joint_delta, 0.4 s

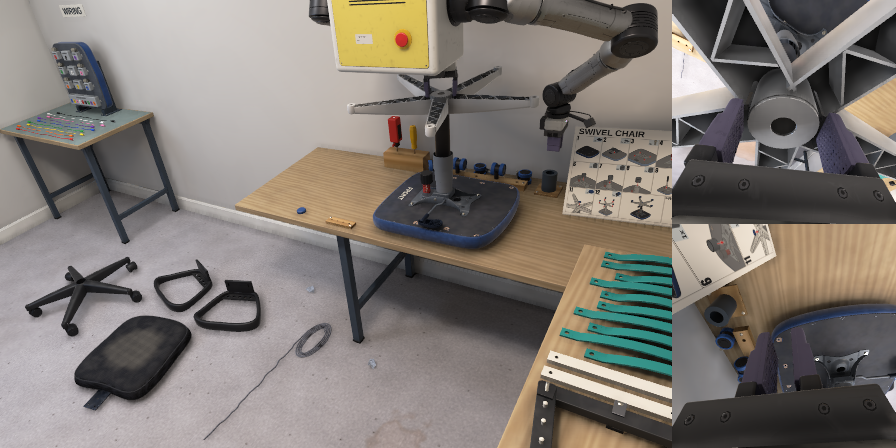R joints 60 54 -110 98 61 -51 -33, 396 -330 898, -1 0 -100, -100 -2 1, 18. L joints 67 16 -98 130 64 -92 132, 266 1 1103, -2 -1 -100, 31 -95 0, 75. Torso joints 564. Base. Camera -1225 -672 1640, 67 53 -52, 55 -82 -14

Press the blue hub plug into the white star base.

L509503516509524493502486 B500500500
